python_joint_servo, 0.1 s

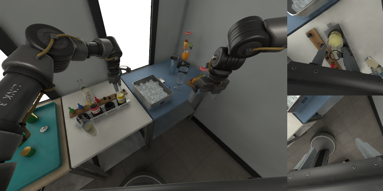R joints 126 44 -121 122 -73 19 159, 451 -310 280, 0 0 -100, 9 -100 0, 110. L joints 105 1 -132 57 -60 34 -133, 661 140 185, 0 0 -100, -98 21 0, 48. Torso joints 773. Base. Camera 130 -4 668, 68 -4 -74, -5 -100 0
right.servo_j([2.202, 0.762, -2.112, 2.126, -1.266, 0.337, 2.769])
right.gripper.move(0.110)
left.servo_j([1.828, 0.023, -2.310, 0.998, -1.055, 0.599, -2.319])
left.gripper.move(0.048)
torso.move(0.773)
base.move(0.000, 0.000, 0.000)

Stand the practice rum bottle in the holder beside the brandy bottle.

right.servo_j([2.204, 0.762, -2.112, 2.128, -1.267, 0.338, 2.770])
left.servo_j([1.883, 0.043, -2.264, 1.022, -1.128, 0.610, -2.322])
